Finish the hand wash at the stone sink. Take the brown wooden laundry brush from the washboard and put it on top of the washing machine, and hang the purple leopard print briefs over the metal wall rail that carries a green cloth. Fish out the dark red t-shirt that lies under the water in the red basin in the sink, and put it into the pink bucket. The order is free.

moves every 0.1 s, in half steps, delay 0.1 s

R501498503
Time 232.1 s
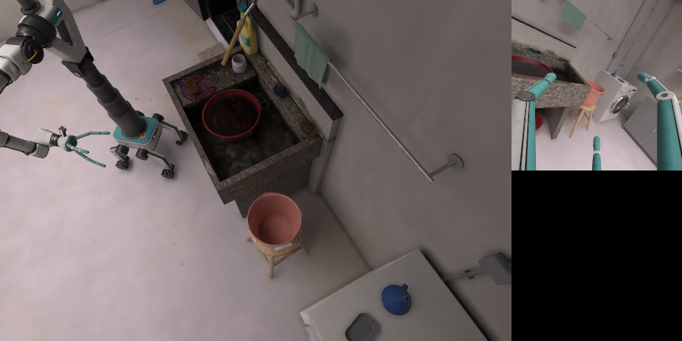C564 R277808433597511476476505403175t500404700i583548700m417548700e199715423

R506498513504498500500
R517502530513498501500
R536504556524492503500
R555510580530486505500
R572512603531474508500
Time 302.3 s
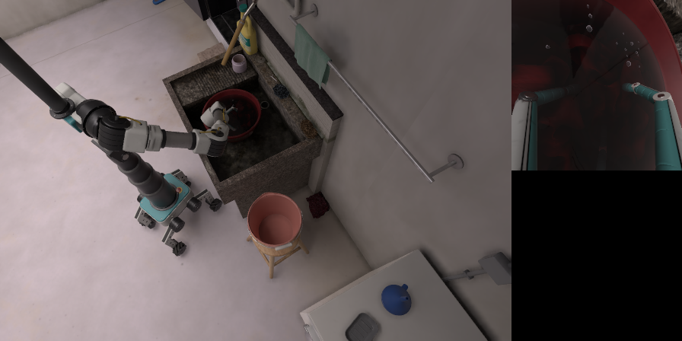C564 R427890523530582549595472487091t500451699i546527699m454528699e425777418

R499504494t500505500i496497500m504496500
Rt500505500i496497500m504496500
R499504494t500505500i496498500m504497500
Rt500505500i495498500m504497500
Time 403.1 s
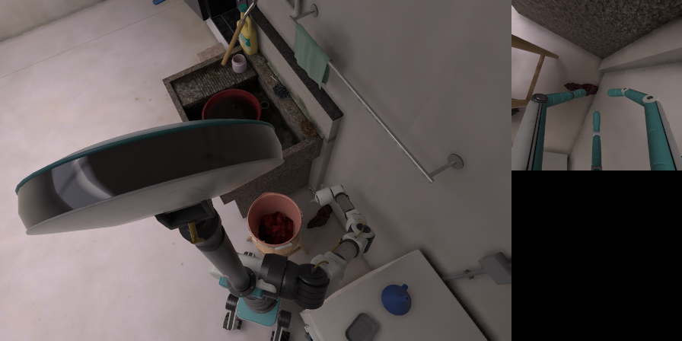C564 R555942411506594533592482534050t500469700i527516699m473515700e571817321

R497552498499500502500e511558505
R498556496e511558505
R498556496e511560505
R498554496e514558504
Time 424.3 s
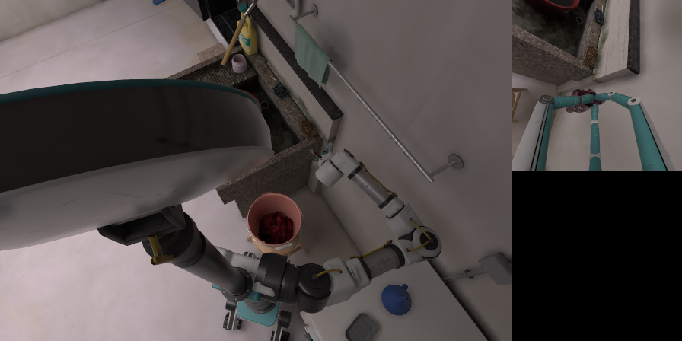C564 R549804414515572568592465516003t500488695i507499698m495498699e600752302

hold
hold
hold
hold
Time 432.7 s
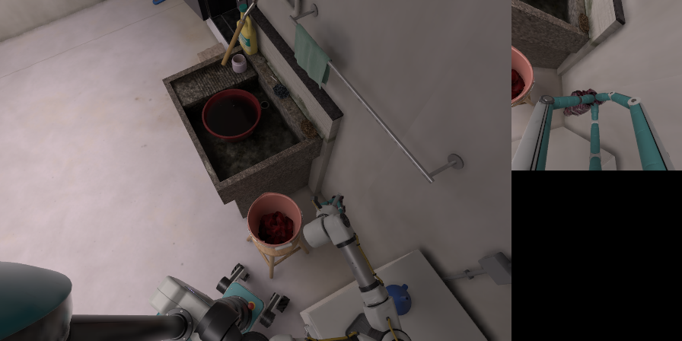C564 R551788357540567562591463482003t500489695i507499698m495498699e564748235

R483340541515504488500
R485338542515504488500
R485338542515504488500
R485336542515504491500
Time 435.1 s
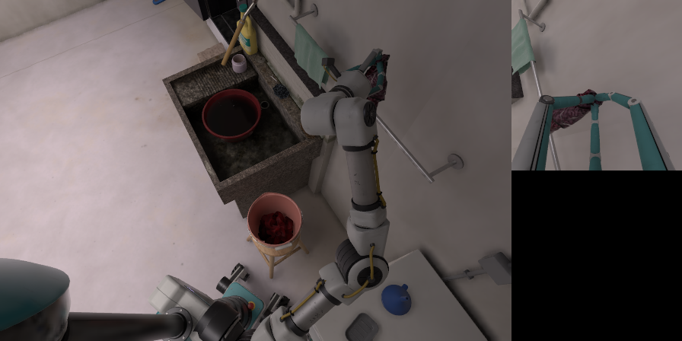C564 R564654402559528576577452458003t500489694i507499698m495498699e538691280

R580506542505500496500
R575514538
R561534532505500496500
R541556521e523550505
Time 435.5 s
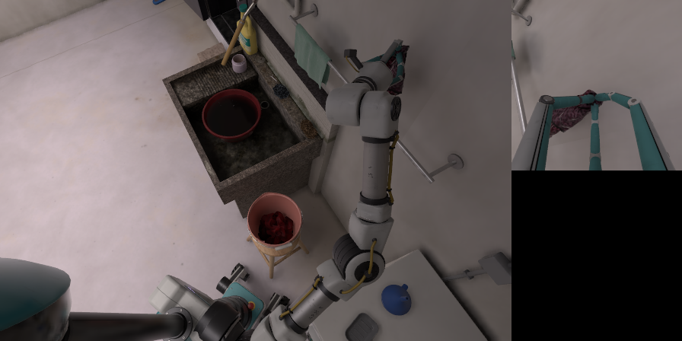C564 R578656409559525576576452457003t500489694i507499698m495498699e537692283

R520576513
R507582504502500497500
R498586499504500498500
R492586497
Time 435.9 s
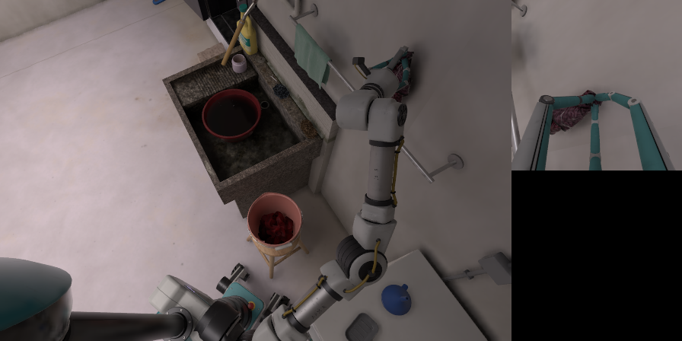C564 R582668412560523577575451456003t500489694i507499698m495498699e543702281

R490588496
R492588497501500498500
R492590497
R492586497
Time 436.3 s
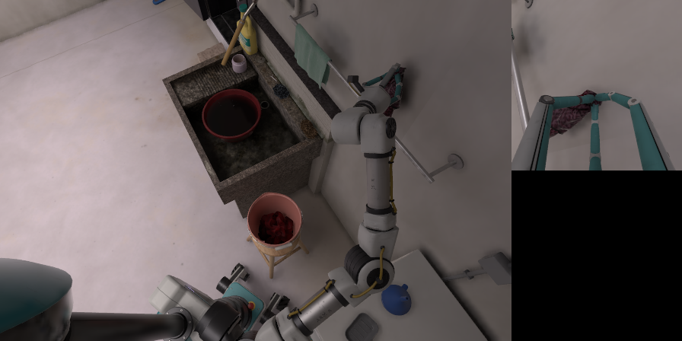C564 R582683411560522577575451455003t500489694i507499698m495498699e549712277

R494574498501500498500
R494560498
R494536498
hold
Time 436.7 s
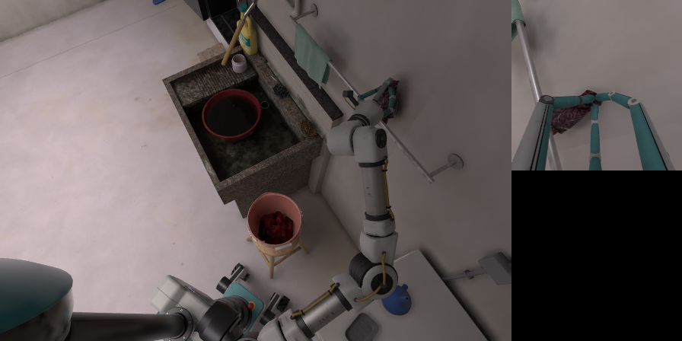C564 R582695411560521577575451455003t500489694i507499698m495498699e552718275

hold
hold
hold
hold
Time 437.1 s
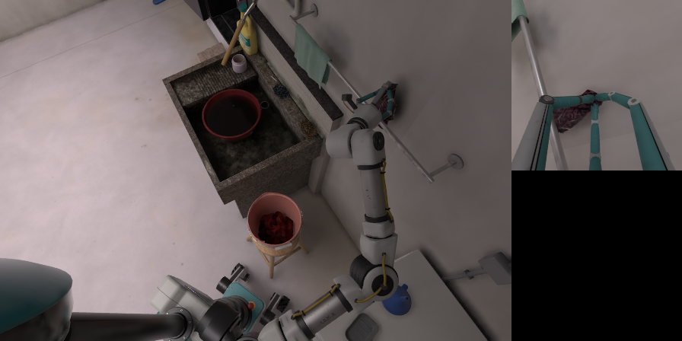C564 R581696411560521577575451455003t500489694i507499698m495498699e552718275

hold
hold
hold
hold
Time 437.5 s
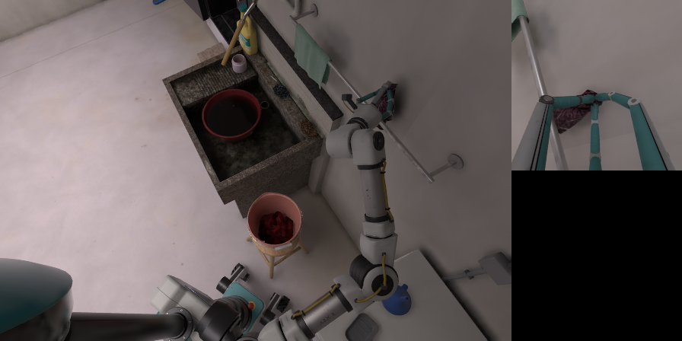C564 R581696411560521577575451455003t500489694i507499698m495498699e552718275

hold
hold
hold
hold
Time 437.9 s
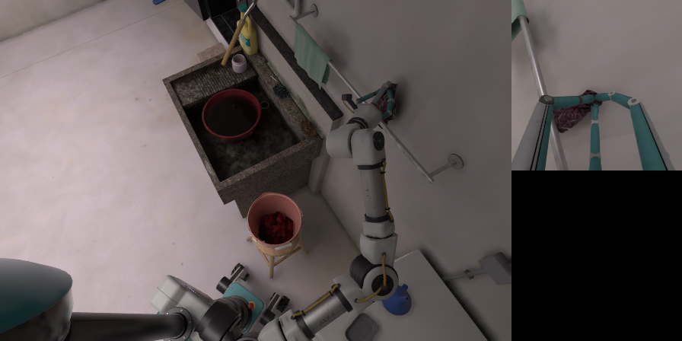C564 R581696411560521577575451455003t500489694i507499698m495498699e552718275

hold
hold
hold
hold
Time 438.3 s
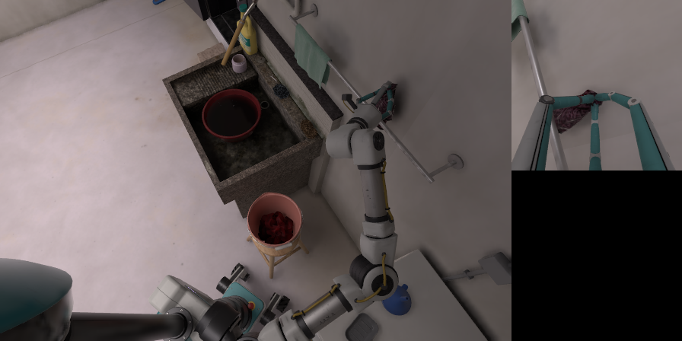C564 R581696411560521577575451455003t500489694i507499698m495498699e552718275

hold
hold
hold
hold
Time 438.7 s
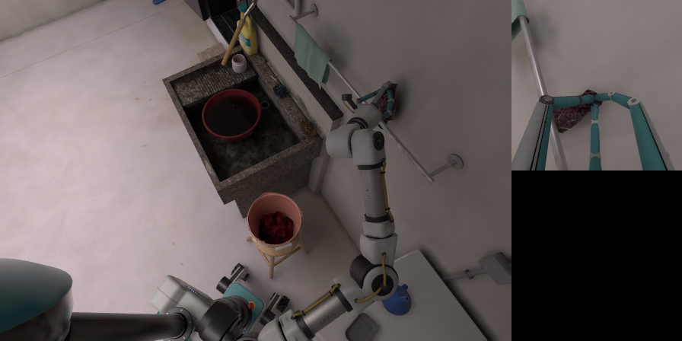C564 R581696411560521577575451455003t500489694i507499698m495498699e552718275

hold
hold
hold
hold
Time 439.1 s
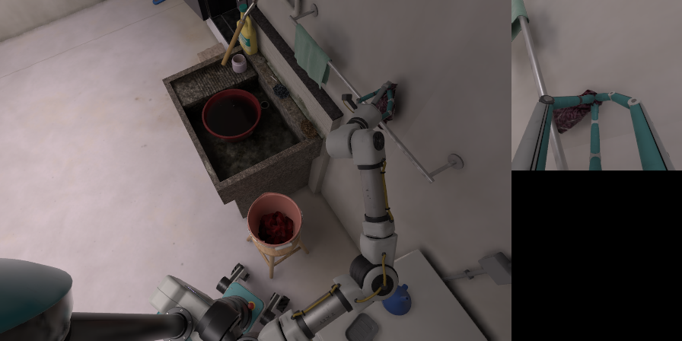C564 R581696411560521577575451455003t500489694i507499698m495498699e552718275

hold
hold
hold
hold
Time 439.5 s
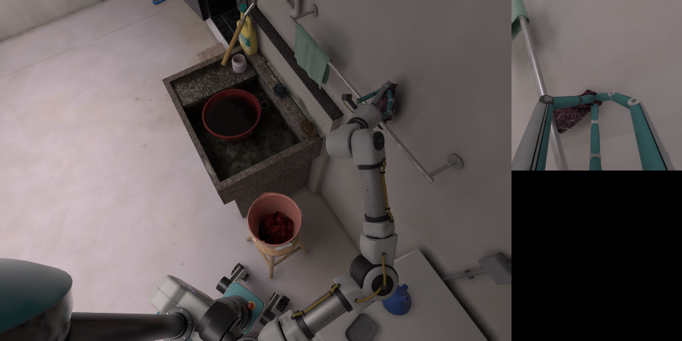C564 R581696411560521577575451455003t500489694i507499698m495498699e552718275

hold
hold
hold
hold
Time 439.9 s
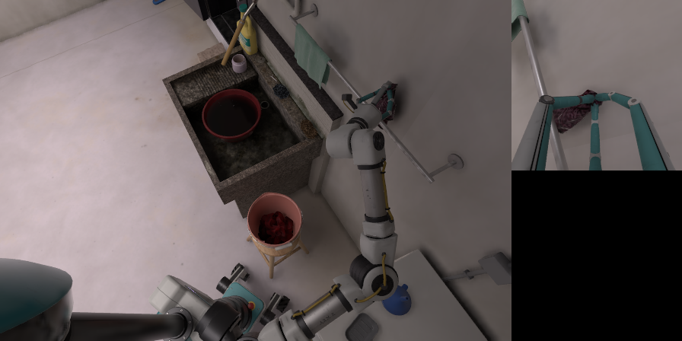C564 R581696411560521577575451455003t500489694i507499698m495498699e552718275

R484500492
R471504486499500502500
R459506479496500502500
R456506476
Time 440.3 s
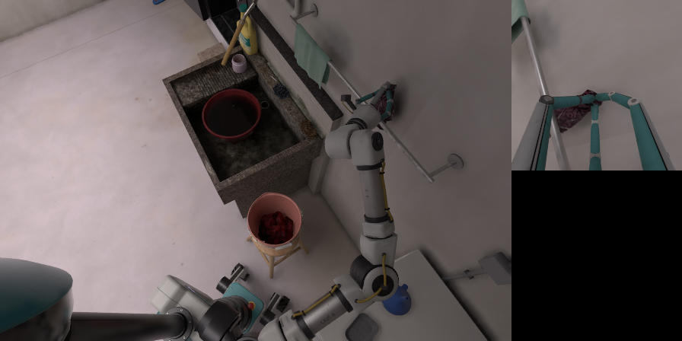C564 R579697410560522577575451455003t500489694i507499698m495498699e552719274

R454506475495500504500
R456508476495500504500
R456508476
R456510476496498502500
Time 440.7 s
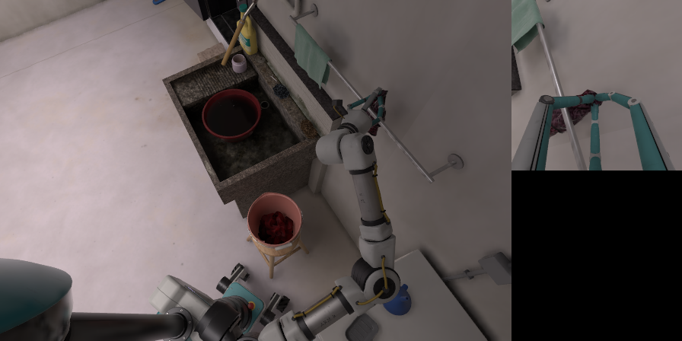C564 R573699406559525577576452457003t500489694i507499698m495498699e553718273

R456512476e506512494
R457516478496496502500
R458520480
R460522481496496502500
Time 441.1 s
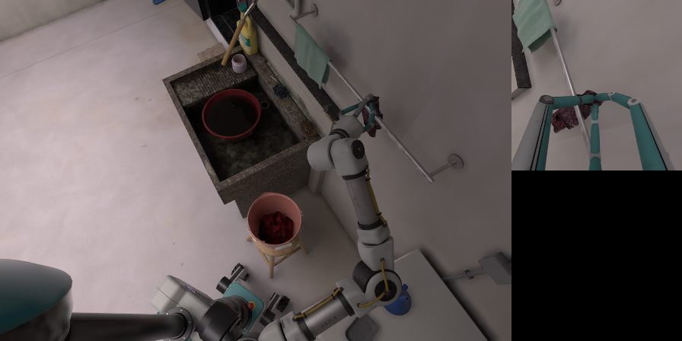C564 R566702402558527577577452459003t500489694i507499698m495498699e554720271

R464526482
R468530484497496501500
R471536486
R474538488499496502500
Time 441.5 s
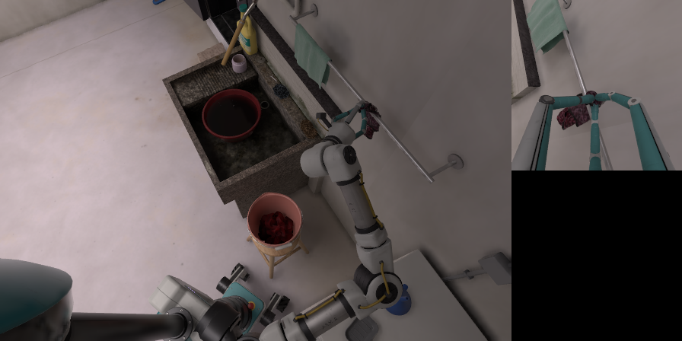C564 R561706400556528578578452461003t500489694i507499698m495498699e555722270

R479540489498496503500
R482542491m549476466
R487544494497496501500
R492546497500496500500
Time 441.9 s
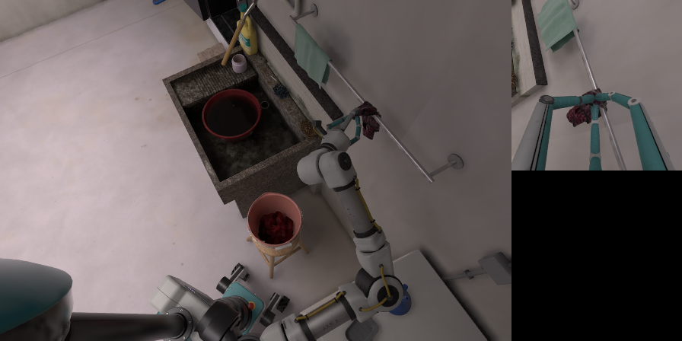C564 R558714398554530578580453463003t500489694i507499698m495498699e556726268

R497546498502496497500
R502548501505496496500
R508546503508496495500
R513544506509496494500
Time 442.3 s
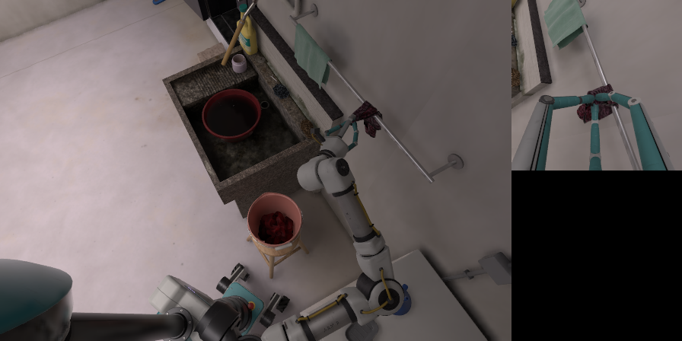C564 R558721398553528580580452464003t500489694i507499698m495498699e558731265

R518540509509496494500
R521538511509496494500
R523532512509496494500
R521526511508498495500
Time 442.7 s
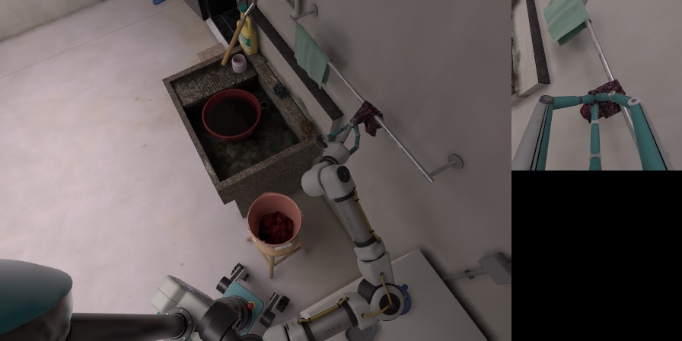C564 R561728400552522582579451463003t500489694i507499698m495498699e559736262

R512516508505498496500
R505506503
hold
hold
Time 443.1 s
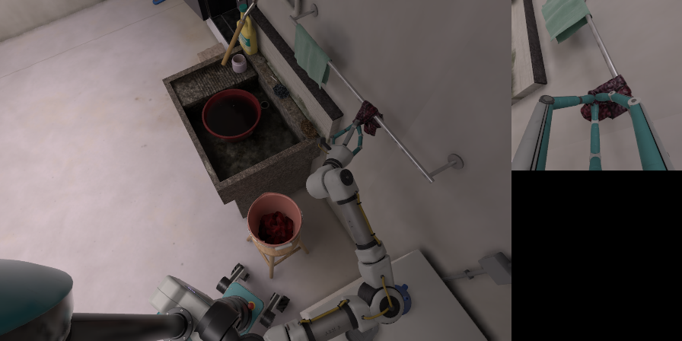C564 R564731401552519583579451463003t500489694i507499698m495498699e559738261

hold
hold
hold
hold
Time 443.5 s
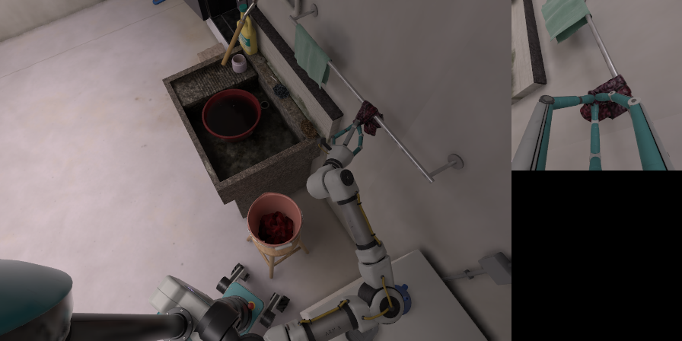C564 R564731401552519583579451463003t500489694i507499698m495498699e559738261

hold
R496498500
hold
hold
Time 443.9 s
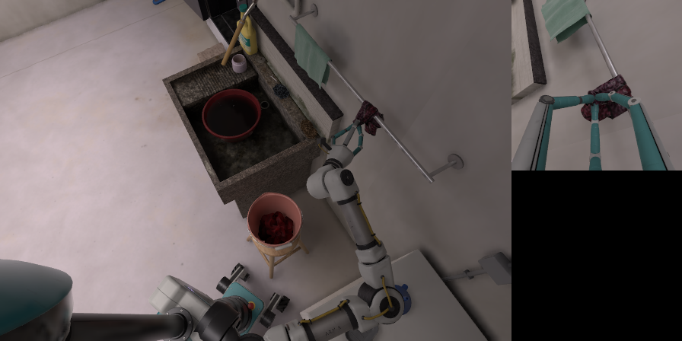C564 R564731401552519583579451463003t500489694i507499698m495498699e559738261

hold
hold
hold
hold
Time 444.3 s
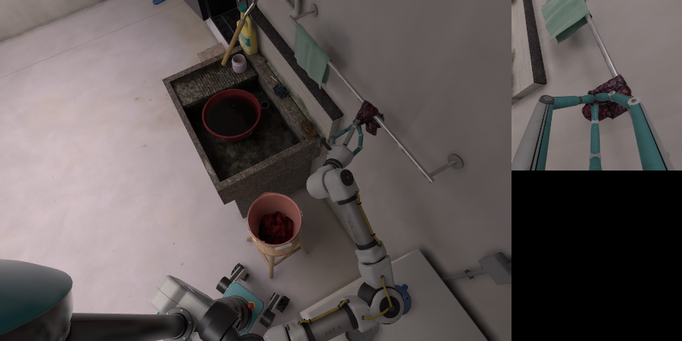C564 R564731401552519583579451463003t500489694i507499698m495498699e559738261

hold
hold
hold
hold
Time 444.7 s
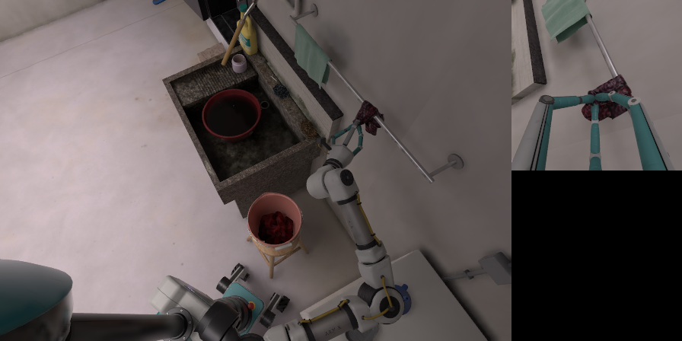C564 R564731401552519583579451463003t500489694i507499698m495498699e559738261

hold
hold
hold
hold
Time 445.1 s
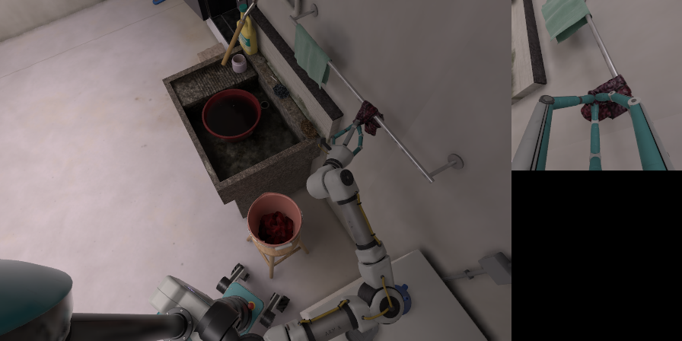C564 R564731401552519583579451463003t500489694i507499698m495498699e559738261

hold
hold
hold
hold
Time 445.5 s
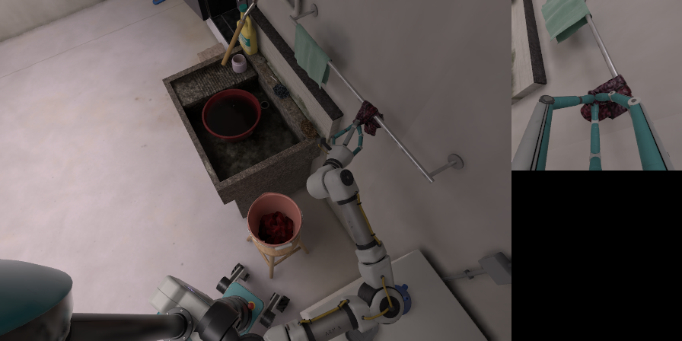C564 R564731401552519583579451463003t500489694i507499698m495498699e559738261

hold
R497502501
R497508501
R499514502
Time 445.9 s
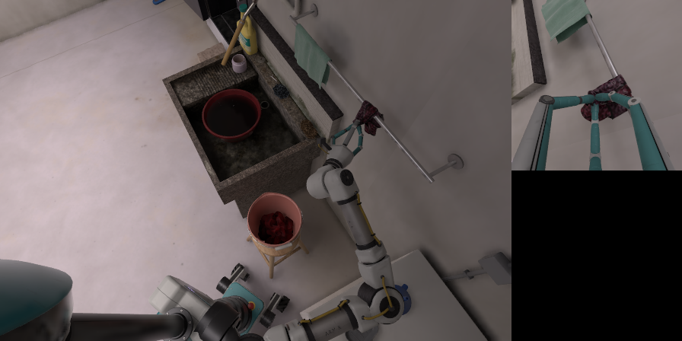C564 R564731401552519583579451463003t500489694i507499698m495498699e559739261

R500516500
R500516500
R498514499
R497510501
